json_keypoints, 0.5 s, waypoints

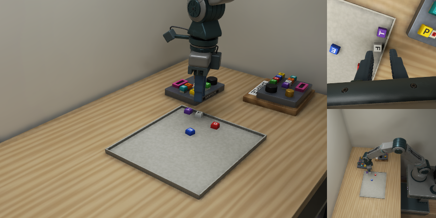R 582 -24 883, 0 1 -100, 38 -92 0, 27. Base. Camera 81 780 1318, 54 -71 -45, -79 -62 2
{"arm": {"points": [581.7, -25.0, 1003.3, 572.7, -2.7, 883.4, 590.7, -46.1, 883.2]}, "base": [0.0, 0.0, 0.000]}

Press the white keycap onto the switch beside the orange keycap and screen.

{"arm": {"points": [574.0, -20.2, 992.5, 567.9, 3.2, 872.7, 579.7, -42.2, 872.4]}}
